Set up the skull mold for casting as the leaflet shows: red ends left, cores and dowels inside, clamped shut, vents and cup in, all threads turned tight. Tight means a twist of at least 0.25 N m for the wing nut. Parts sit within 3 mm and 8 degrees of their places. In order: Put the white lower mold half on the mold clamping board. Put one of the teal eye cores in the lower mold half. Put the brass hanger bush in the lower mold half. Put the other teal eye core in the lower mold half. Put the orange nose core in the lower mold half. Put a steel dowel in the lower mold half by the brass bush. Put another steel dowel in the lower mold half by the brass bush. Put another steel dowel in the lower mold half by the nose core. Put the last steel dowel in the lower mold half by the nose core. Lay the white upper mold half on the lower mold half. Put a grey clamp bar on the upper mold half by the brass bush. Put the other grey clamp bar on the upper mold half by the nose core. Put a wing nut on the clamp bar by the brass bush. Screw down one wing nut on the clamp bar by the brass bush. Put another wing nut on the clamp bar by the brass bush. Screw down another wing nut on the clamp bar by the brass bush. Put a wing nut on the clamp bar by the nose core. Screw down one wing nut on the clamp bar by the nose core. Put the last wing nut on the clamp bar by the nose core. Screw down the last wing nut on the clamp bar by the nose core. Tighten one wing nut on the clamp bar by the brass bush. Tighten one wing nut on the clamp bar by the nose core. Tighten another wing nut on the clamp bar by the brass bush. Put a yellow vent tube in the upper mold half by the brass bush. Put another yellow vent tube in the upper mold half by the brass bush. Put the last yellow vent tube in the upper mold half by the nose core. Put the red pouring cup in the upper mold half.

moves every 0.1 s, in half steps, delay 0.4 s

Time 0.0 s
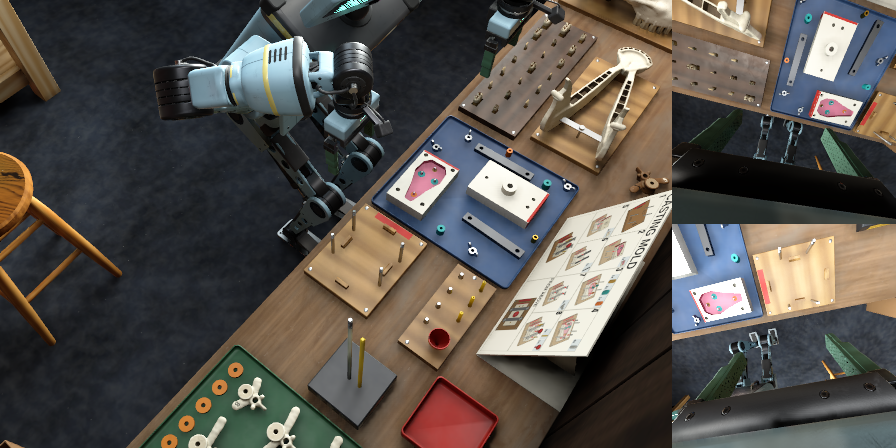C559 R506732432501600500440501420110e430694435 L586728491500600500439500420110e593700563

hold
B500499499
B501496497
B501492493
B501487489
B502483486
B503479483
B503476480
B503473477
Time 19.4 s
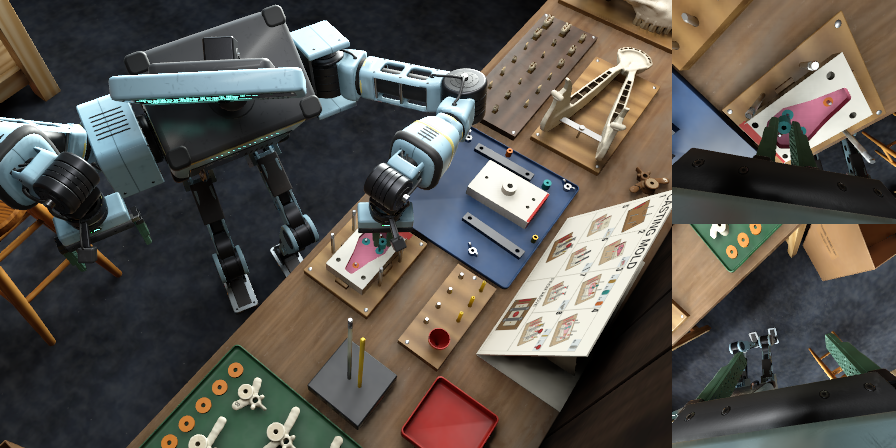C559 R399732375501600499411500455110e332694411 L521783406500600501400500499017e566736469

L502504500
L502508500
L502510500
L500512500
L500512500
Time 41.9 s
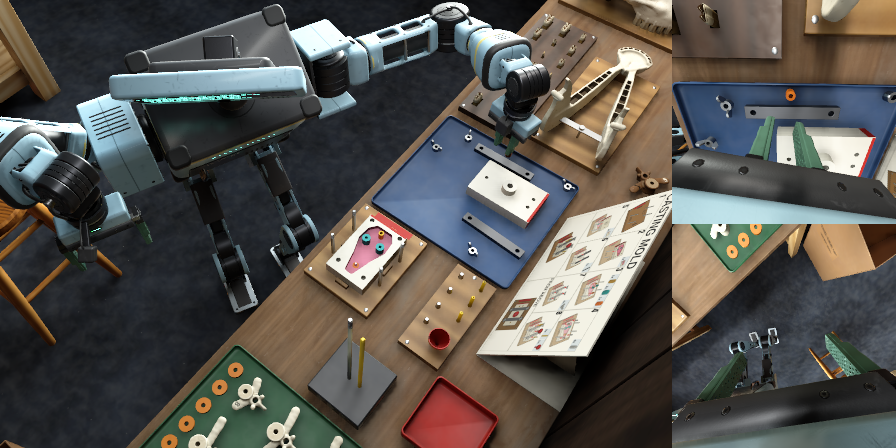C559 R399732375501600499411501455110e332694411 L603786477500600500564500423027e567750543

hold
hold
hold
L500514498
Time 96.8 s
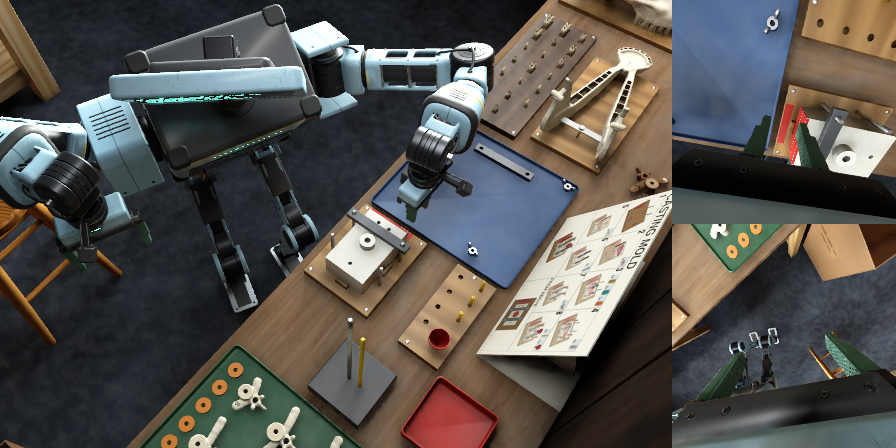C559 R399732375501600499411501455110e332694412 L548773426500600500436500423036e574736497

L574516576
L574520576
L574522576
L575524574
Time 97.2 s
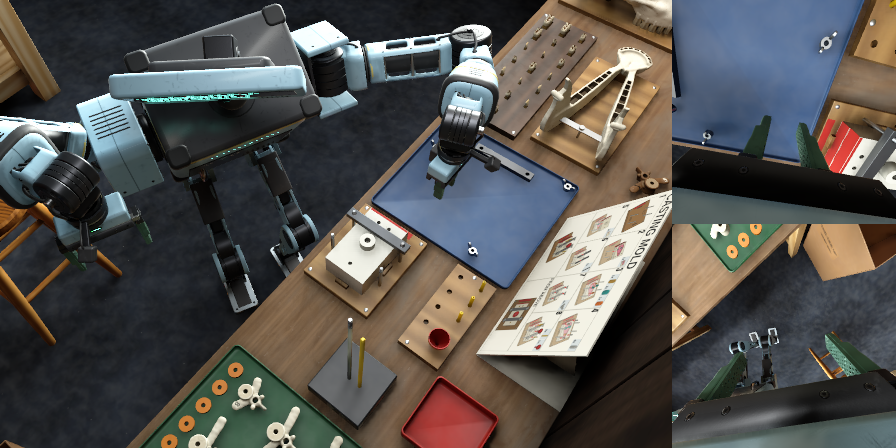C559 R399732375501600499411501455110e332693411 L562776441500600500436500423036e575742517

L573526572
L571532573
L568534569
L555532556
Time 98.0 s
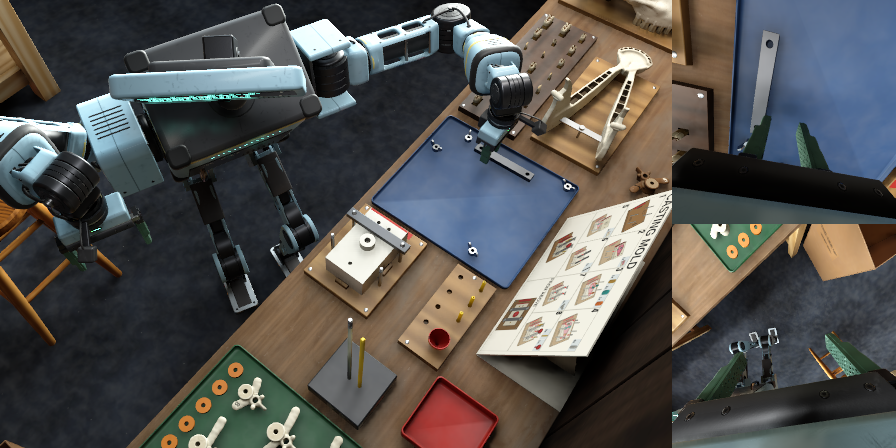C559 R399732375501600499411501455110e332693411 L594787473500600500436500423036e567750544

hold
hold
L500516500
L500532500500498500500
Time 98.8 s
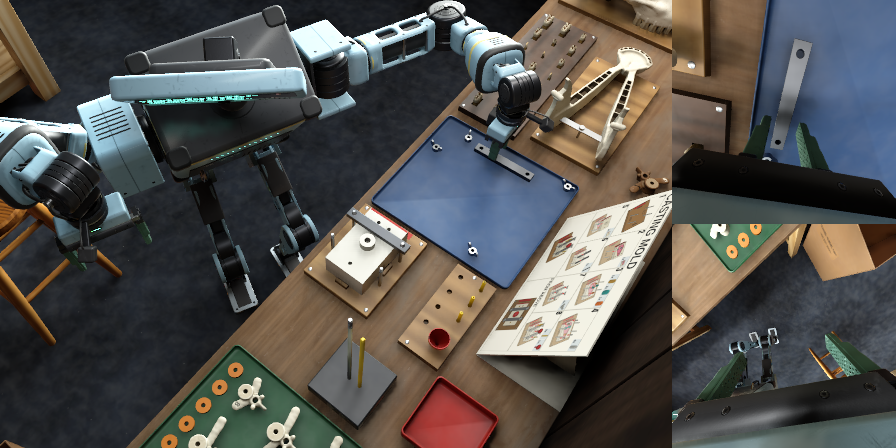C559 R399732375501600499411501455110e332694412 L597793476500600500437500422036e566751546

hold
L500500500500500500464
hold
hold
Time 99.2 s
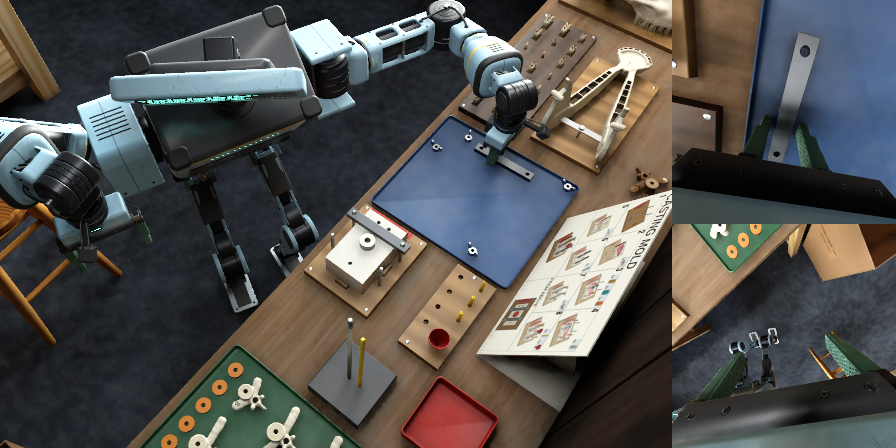C559 R399732375501600499411501455110e332694412 L597798476500600500437500422036e566752546

hold
L500498500
L500490500
L498480498
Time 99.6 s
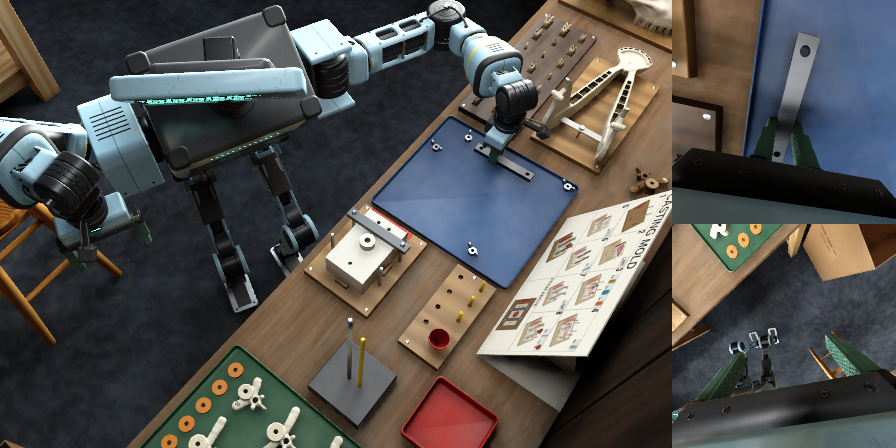C559 R399732375501600499411501455110e332694412 L597798476500600500437500422021e566752546

L487470488
L473462477
L455454463
L440448451
L428458442
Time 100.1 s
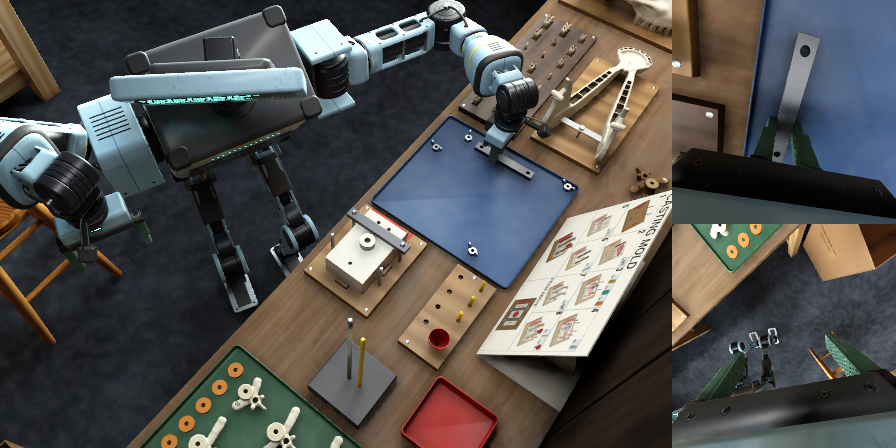C559 R399732375501600499411500455110e332694412 L596794475500600500437500422021e566751546

L421470435
L418478434e521480444
Re498494498 L418480434e518474441
L416480432e516474433
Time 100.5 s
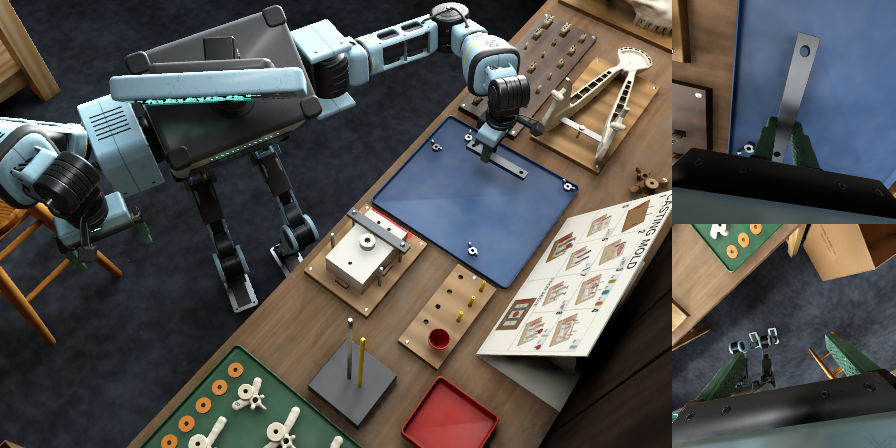C559 R399732375501600499411500455110e332694412 L584784466501600500437500422021e569750539

L416480432e515474429
L418478434
L418478434
L418480434
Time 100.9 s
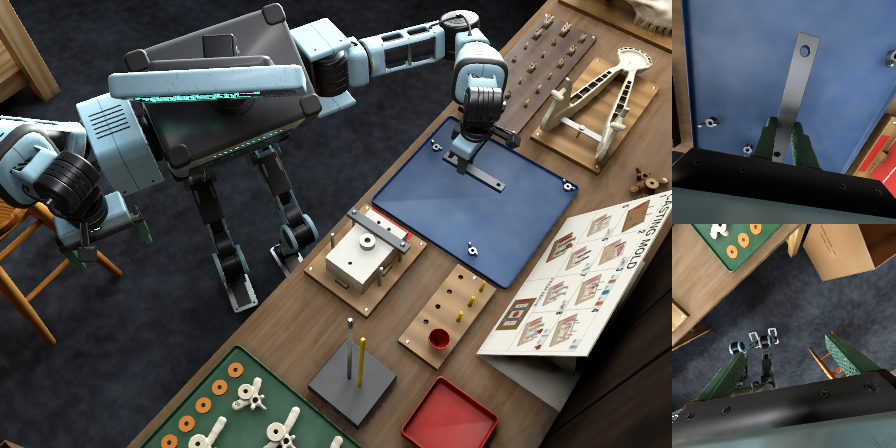C559 R399732375501600499411500455110e332693411 L568780453501600500437501422021e574745526

L418482432498502500500
L416482432e490468408
L416484432e482462406
L416484432
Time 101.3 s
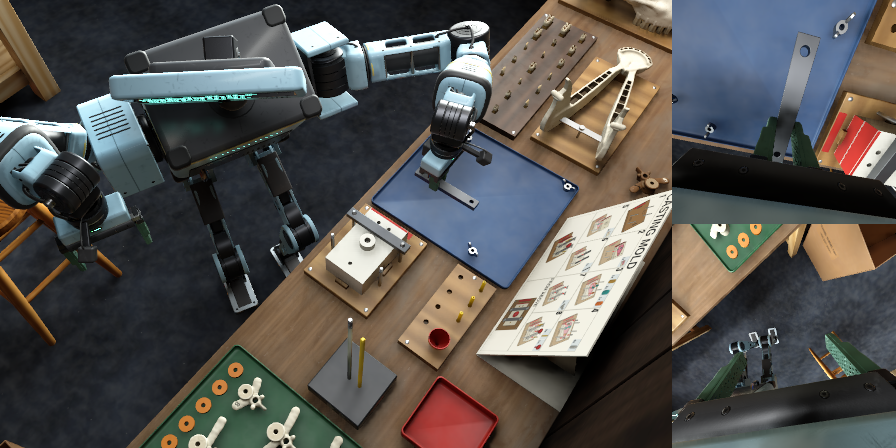C559 R399732375501600499411500455110e332694411 L550776439500600500437501422021e575739507

L418486432
L416490432
L416494432
L419498436e453480416
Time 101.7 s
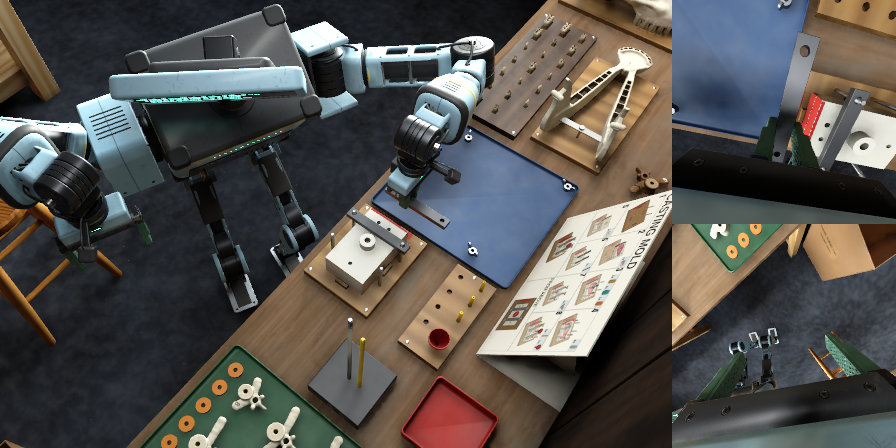C559 R399732375501600499411500455110e332694411 L532773425500600500437500423021e572732486

L426502440e451482425
L443504455
L465506471
L484504485
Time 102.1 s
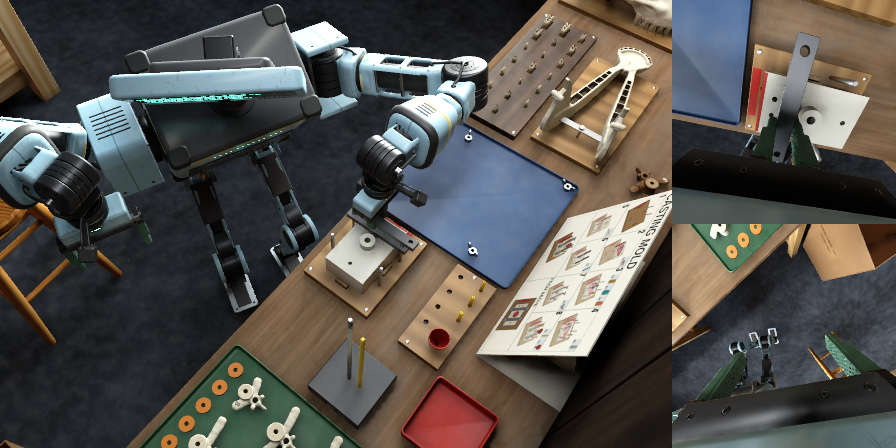C559 R399732375501600499411500455110e332694411 L512771409500600500437500423021e562728466

L495502495
hold
hold
L500502502
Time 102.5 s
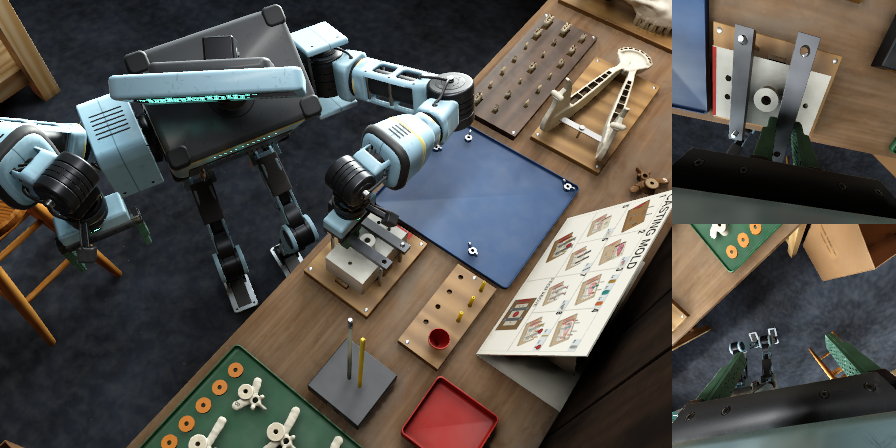C559 R399732375501600499411500455110e332694411 L503772402500600500437500423021e556727457

L500506502
L500510502502498500500
L500510500
L500510500
L500510500
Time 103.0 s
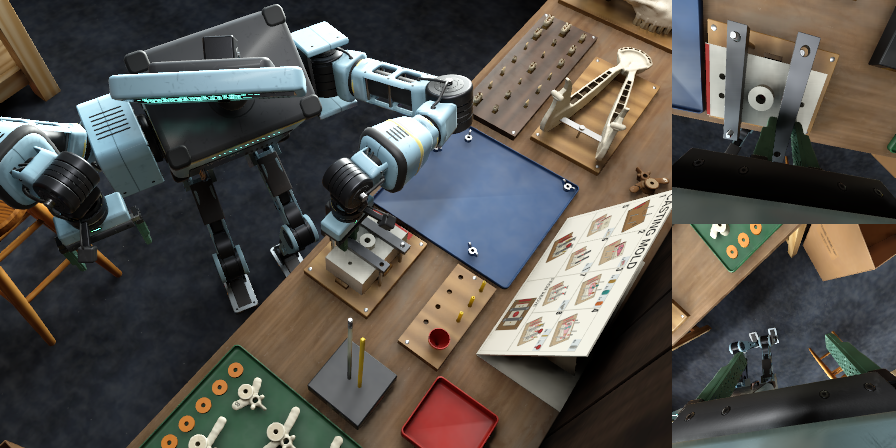C559 R399732375501600499411501455110e332694411 L503773402500600500437500423021e556727457

L500510500
L500510500
L500510500
L500510500
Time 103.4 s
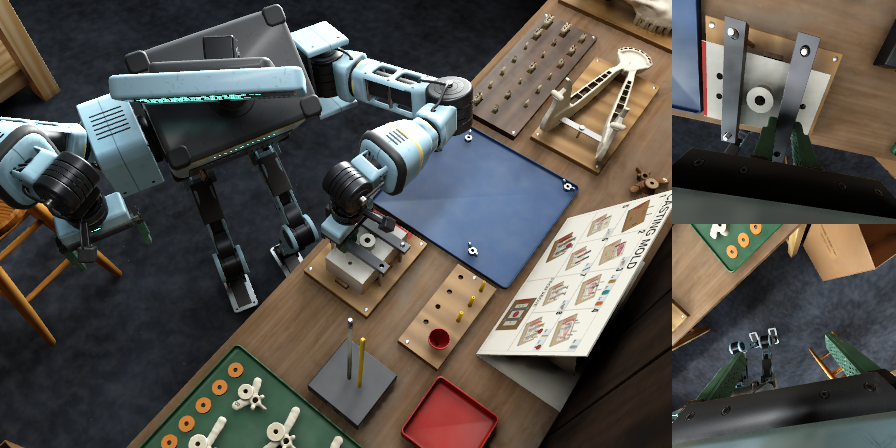C559 R399732375501600499411501455110e332694411 L503775402500600501437500422021e556728457

L500510500
L500512500
L500512500
L500510500
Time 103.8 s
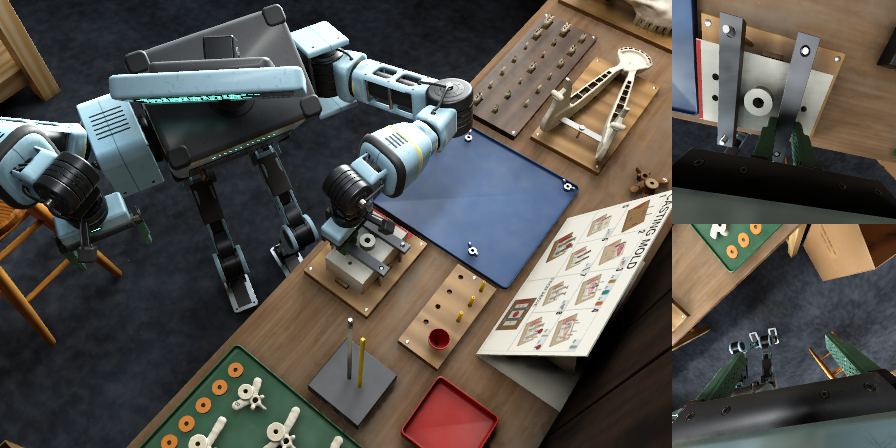C559 R399732375501600499411501455110e332694411 L503778402500600501437501422021e557729457

L500506500
hold
hold
L500500500
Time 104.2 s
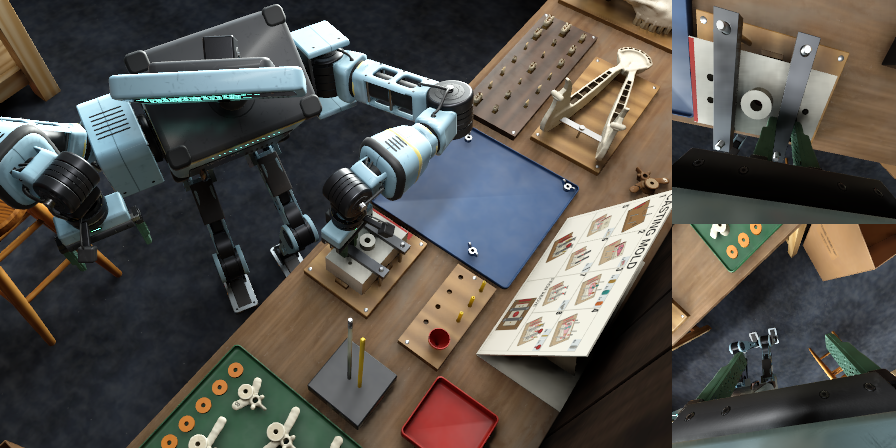C559 R399732375501600499411501455110e332694411 L503779402500600500437500422021e557731457

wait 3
L500500500500500500510
L500500500500500500509
hold
hold
L500498500
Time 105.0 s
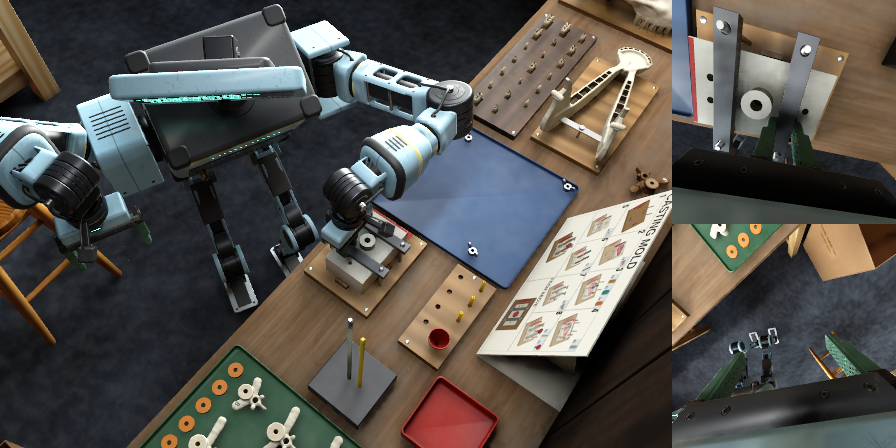C559 R399732375501600499411501455110e332694411 L503779402500600501437500422022e557731456

L500490500
L504476499
L510458500
L525452503500504500503
L551460508500512500500
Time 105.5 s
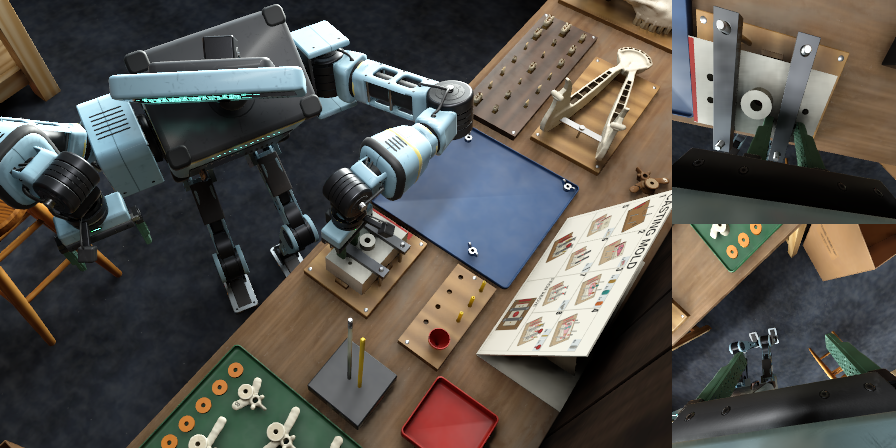C559 R399732375501600499411501455110e332694411 L503779402500600501437501422030e557730457

L580478509500522500500
L601498511500532500500e538514555
L609510511500542500500e536518556
L611514513500548500500
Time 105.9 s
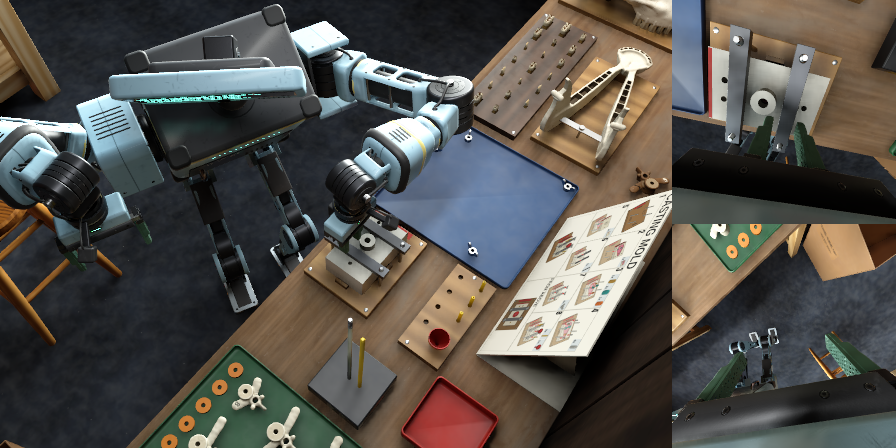C559 R398732375501600499411501455110e332694411 L509770402500600500434500425033e558728460

L611520513500552500500
L611528513500552500500
L607536512500550500500
L605542512500546498500e518526537
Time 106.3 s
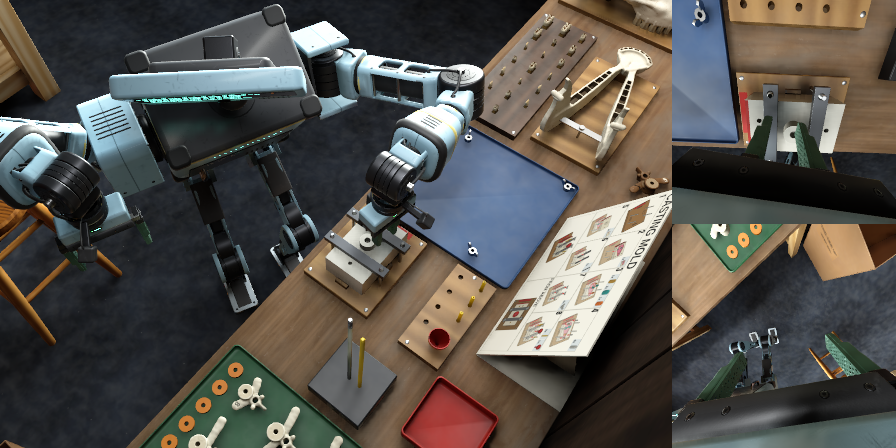C559 R399732375501600499411501455110e332694411 L528770404500600500418500443033e566732472

L603546511500540498500e515522534
L599548512500532498500e512518526
L586546510500524500500
L562532505500514500500
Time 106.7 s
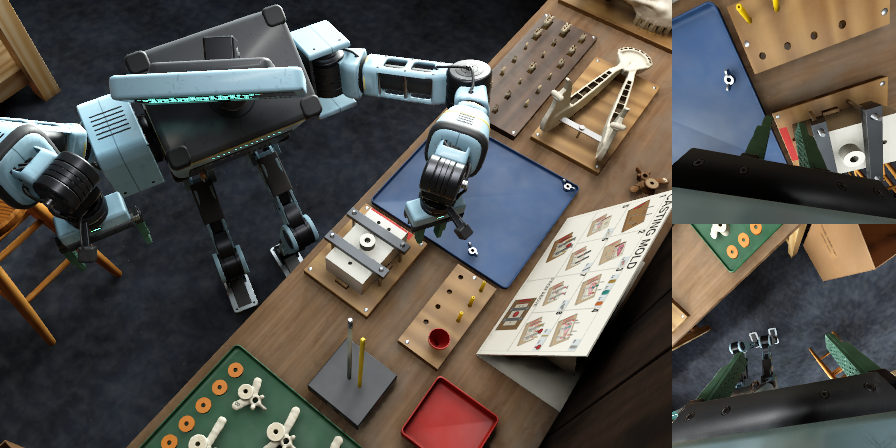C559 R399732375501600499411501455110e332693411 L552777407499600500403499477033e571739481

L536522505
L515512503
L504504501500500498500
hold
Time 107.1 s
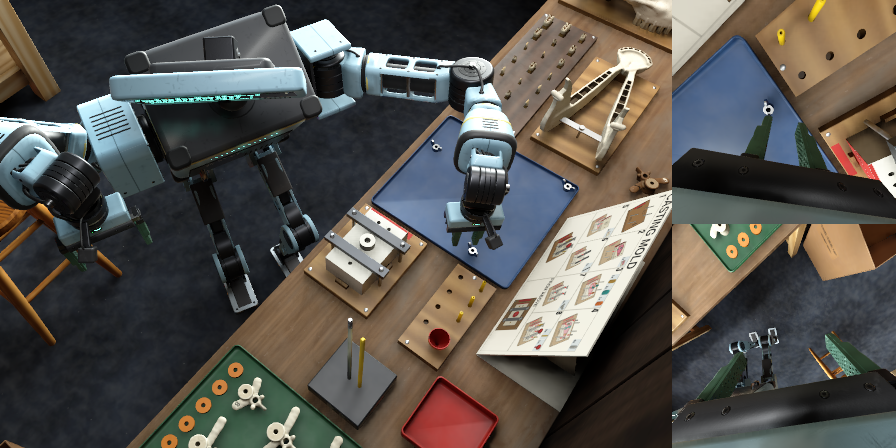C559 R399732375501600499411501455110e332694411 L572786409499600500400499498033e573743485

hold
L498518498500496500500
L498536498500492500500
L500544500500492500500
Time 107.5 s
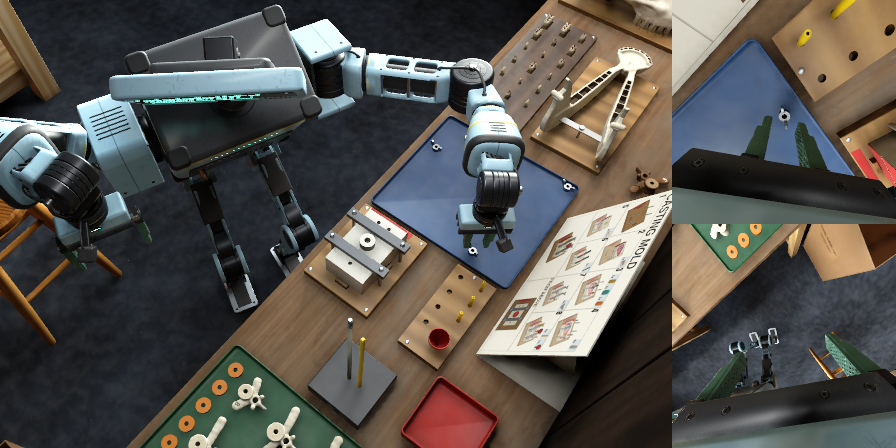C559 R399732375501600499411501455110e332694411 L575788409500600500400500499033e573743486

L500538500
L500522500
hold
hold
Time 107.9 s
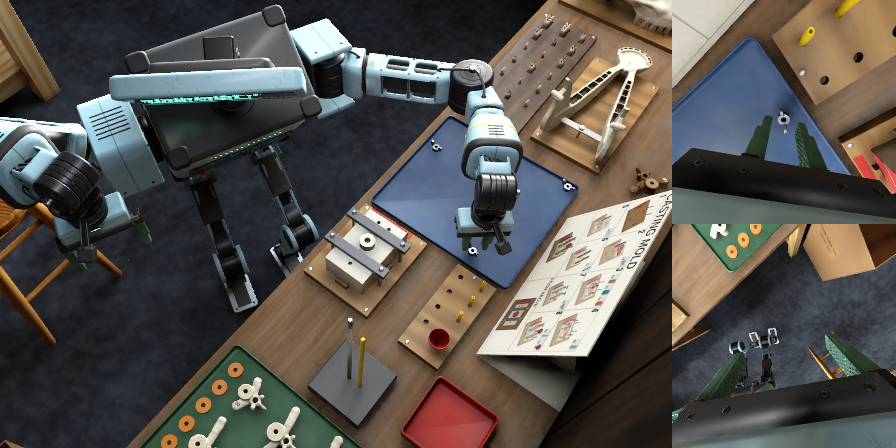C559 R399732375501600499411501455110e332694411 L574793409500600500400500496033e574746486

L500500500498500500467
hold
hold
hold
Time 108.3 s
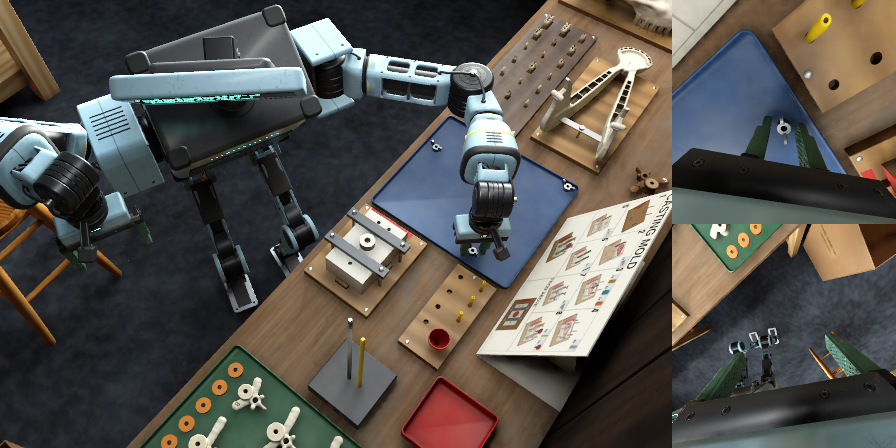C559 R399732375501600499411501455110e332694411 L575797409500600500400500495033e574747486

hold
hold
L500498500
L500490500
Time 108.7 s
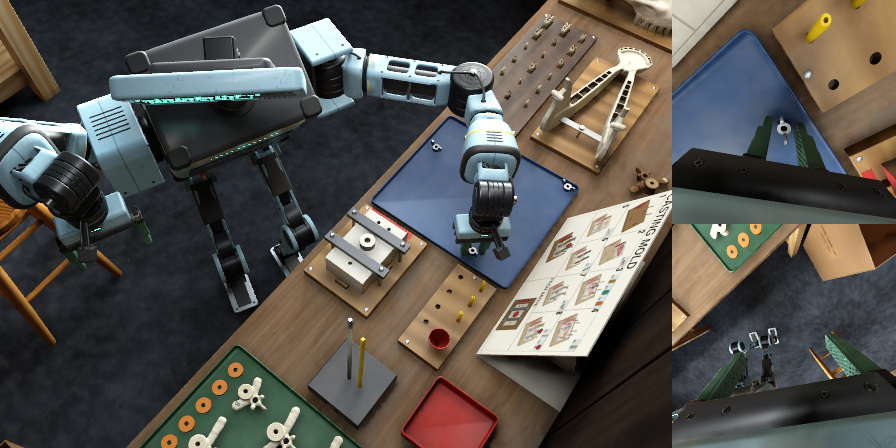C559 R399732375501600499411501455110e332694411 L575797409500600499400500495016e574747486

L498480498
L485472497
L468464495e496478493
L447454491502502500500
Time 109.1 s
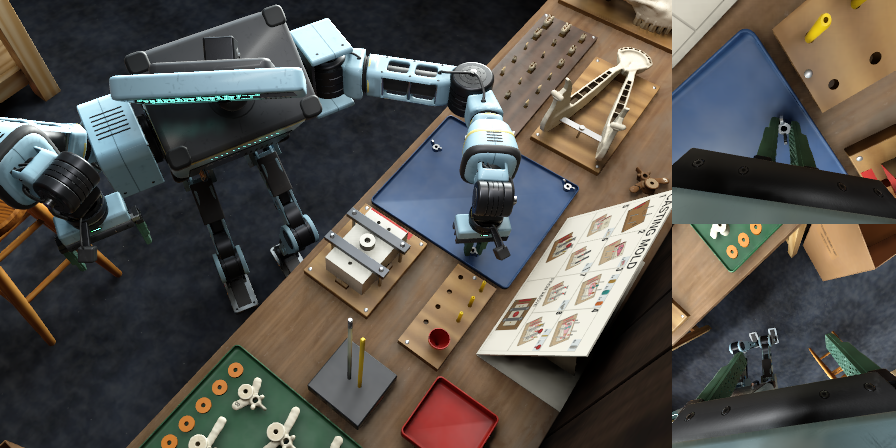C559 R399732375501600499411501455110e332694411 L575797409500600499400500495016e574747486

L432444486
L421444486502504500500
L417444485
L413448486500502502500
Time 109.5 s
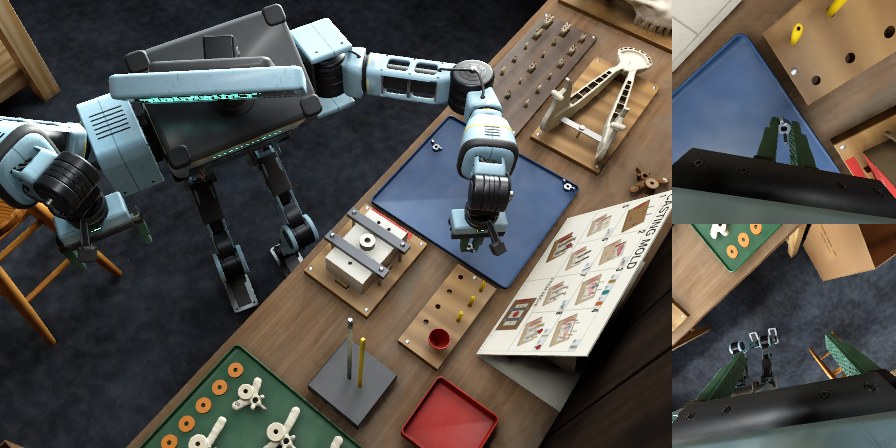C559 R399732375501600499411500455110e332693411 L568789408500600499400500495016e573743485

L415450486500502502500e483470467
L417462487500504500500e480468465
L426476487
L443492490
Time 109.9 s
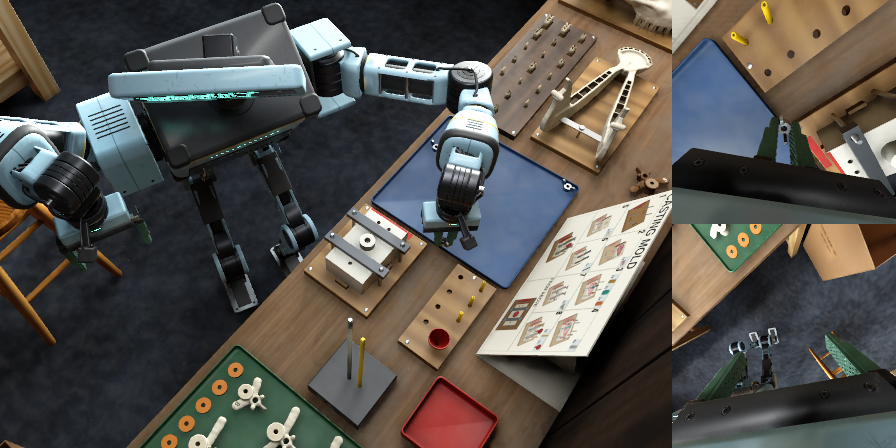C559 R399732375501600499411501455110e332693411 L550777405500600500400500497016e570738478

L461500492
L479504498
hold
L500502500
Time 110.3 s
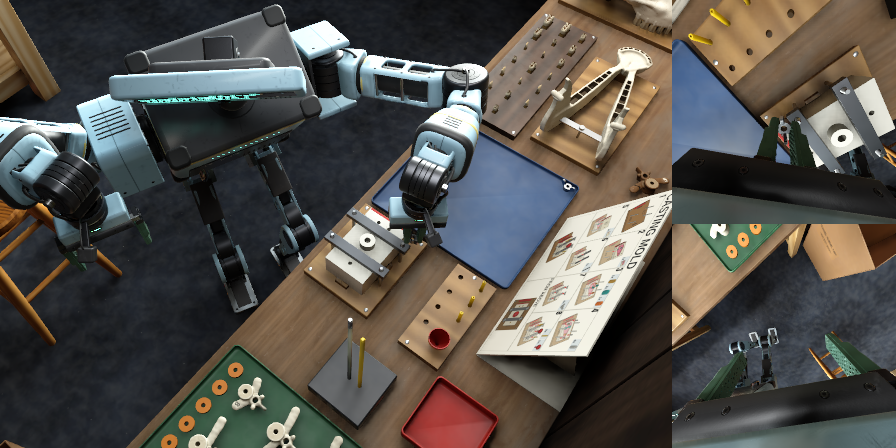C559 R399732375501600499411501455110e332694411 L534771402501600500400501499016e566733471

hold
hold
hold
hold
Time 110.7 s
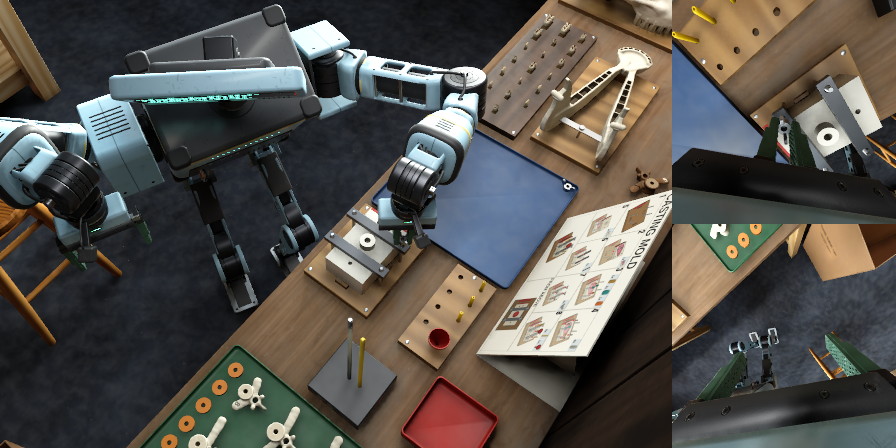C559 R399732375501600499411500455110e332694411 L532772402500600500400500499016e566734470

L502504500
L502508500
L502512500
L500512500
L500510500
L500510498
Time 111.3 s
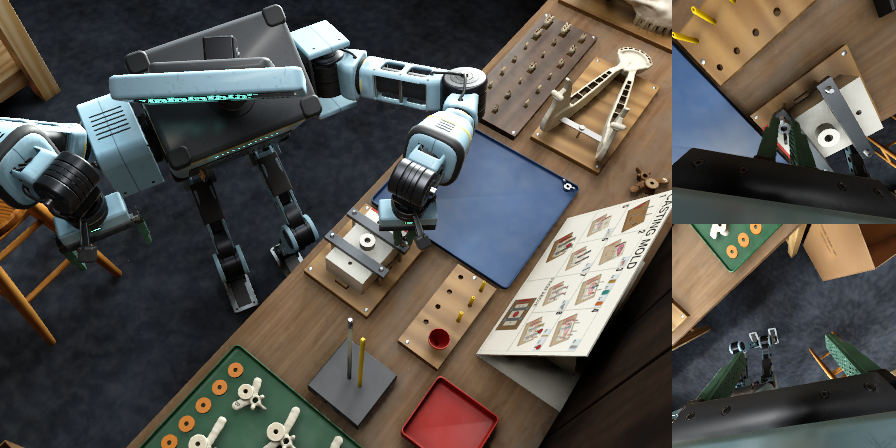C559 R399732375501600499411501455110e332694411 L532773402500600500400500499016e566734470

L500510500
L500512500500526500500
L500500500500500500500
hold
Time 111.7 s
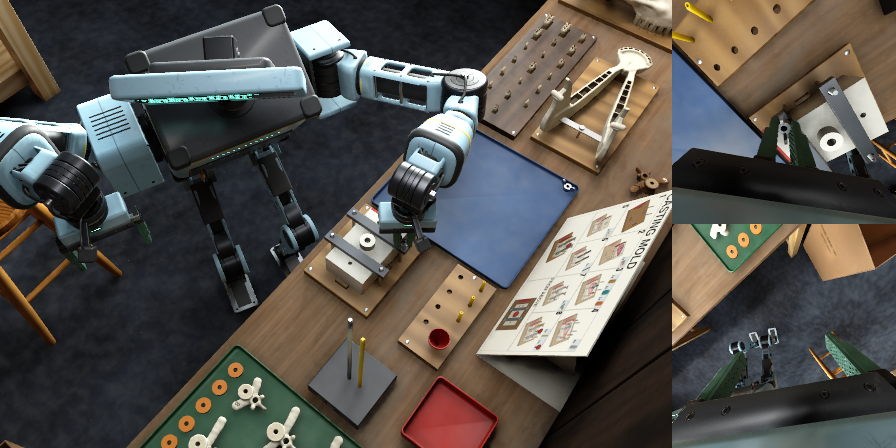C559 R399732375501600499411501455110e332694411 L532775402500600500400500499016e566735470

hold
hold
hold
hold
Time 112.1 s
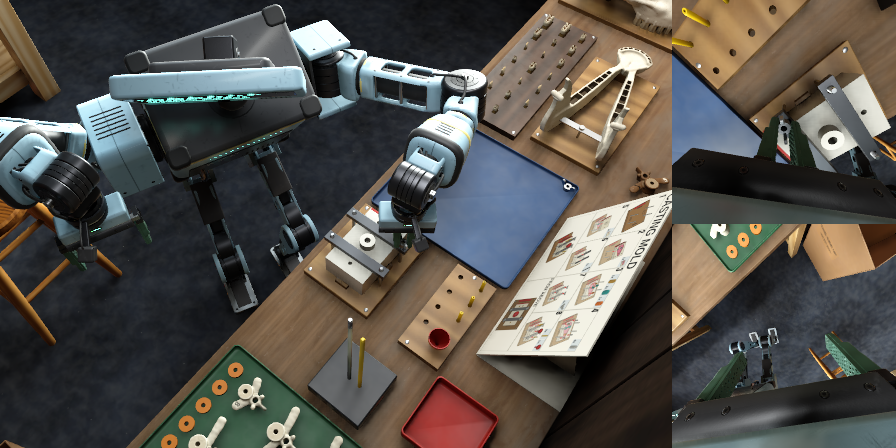C559 R399732375501600499411501455110e332694411 L532775402500600500400500499016e566736470

L500500498500546500500
L500500498500592500500e499506496
L500500498500612500500
L502500500500606500500e500502498
L502500500500566500500
L502500498500524500500
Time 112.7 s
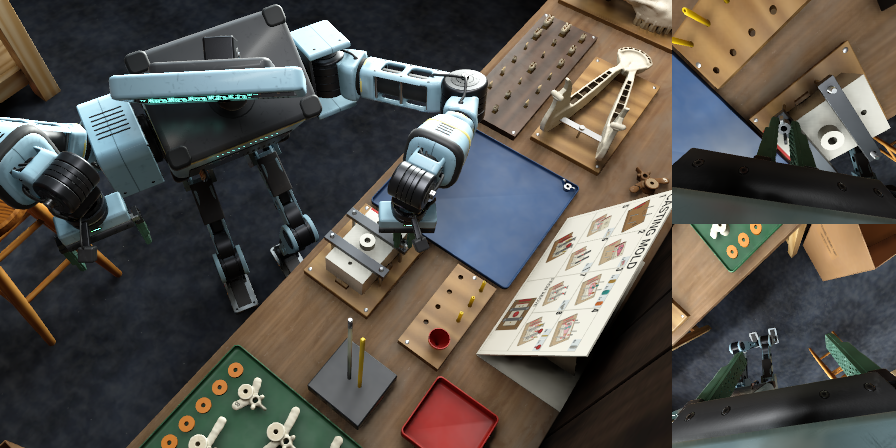C559 R399732375501600499411501455110e332694411 L532775402500600500405500531016e566736469

hold
hold
L502500498500500500530
hold
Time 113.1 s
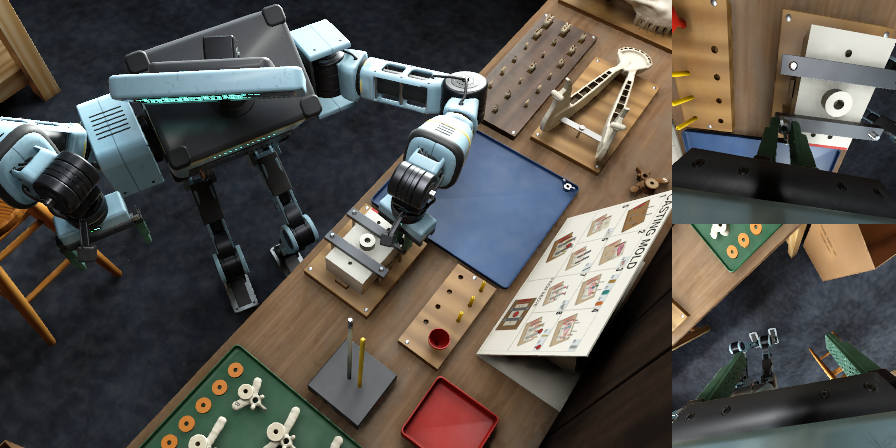C559 R399732375501600499411501455110e332694411 L532775402500600500432500573016e566737469

hold
hold
hold
hold
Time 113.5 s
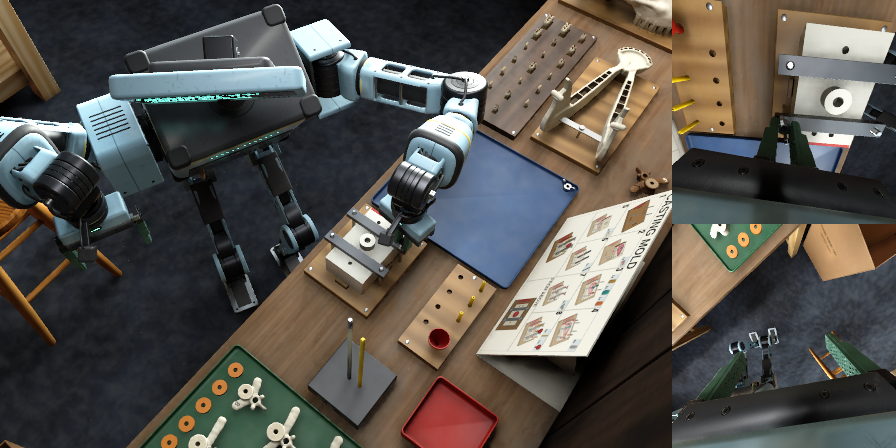C559 R399732375501600499411501455110e332694411 L532775402500600500432500574025e566737469

L496500501
L480494494
L463486491
L448488507
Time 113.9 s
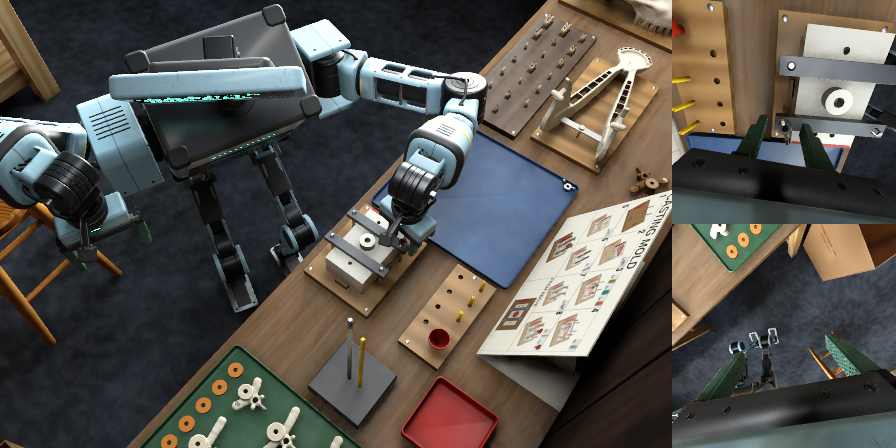C559 R399732375501600499411501455110e332694411 L533775402500600500432500574046e566737469

L447496530
L478500552
L515500562
L549502547
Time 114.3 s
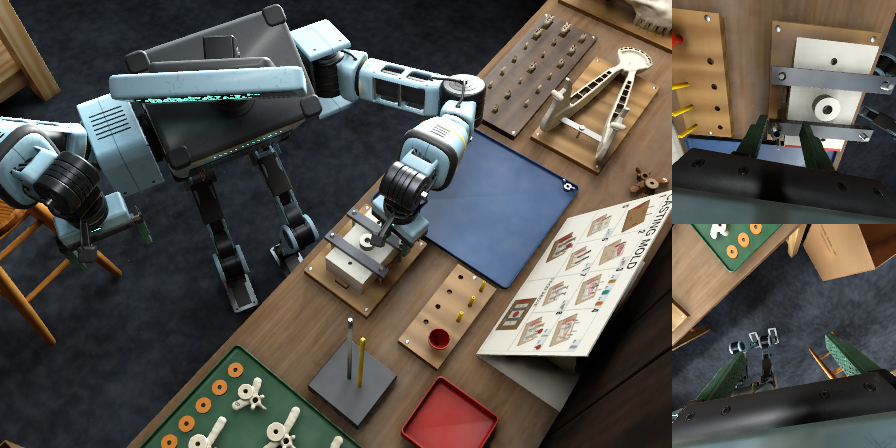C559 R399732375501600499411501455110e332694411 L526773402501600500432500573046e565736466

L565502517e517502541
L552502475
L520500442
L478502437
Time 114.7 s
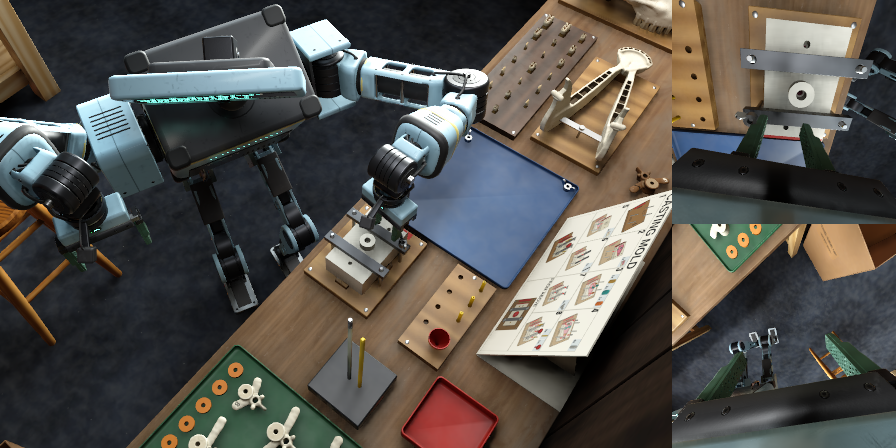C559 R398732375501600499411501455110e332694411 L527773412500600499432501574045e569737474

L447502454
L438500495
L450500535
L490500559e519496539
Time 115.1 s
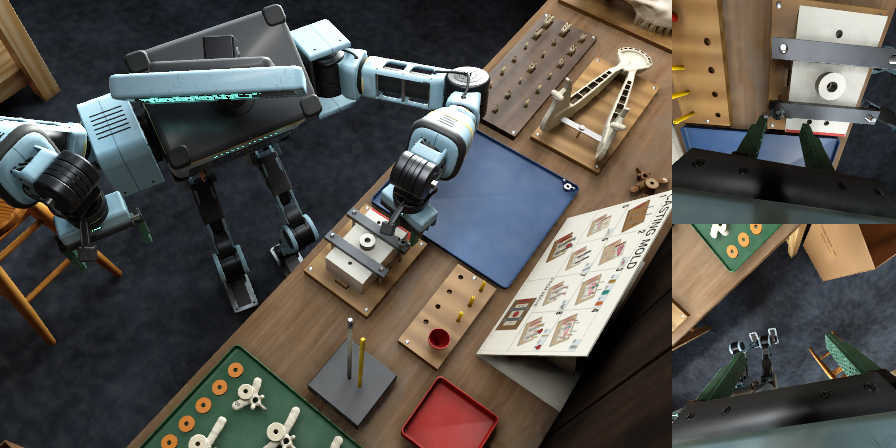C559 R399732375501600499411500455110e332694411 L530773402500600500432500573046e567737470

L528500562
L555500537
L564500503
L543502460
